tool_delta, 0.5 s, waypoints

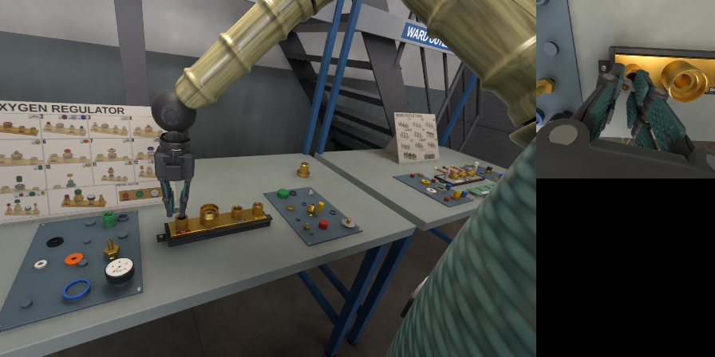R -178 359 506, -1 100 -1, 97 1 22, 15. Camera 1334, 6 45 89, 99 -14 0

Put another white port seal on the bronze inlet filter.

R501510507499500500494
